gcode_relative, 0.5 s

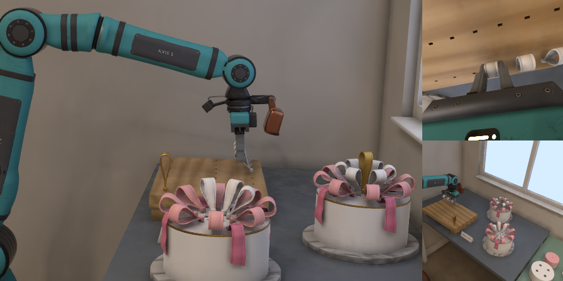R 711 -165 111, 6 -2 -100, 34 94 0, 22. Base. Camera 38 -1865 521, 32 93 -20, 95 -32 3

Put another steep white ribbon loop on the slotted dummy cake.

G91 G1 X-1.8 Y0.1 Z23.6 A0.1 B0.1 C0.0 S18.5
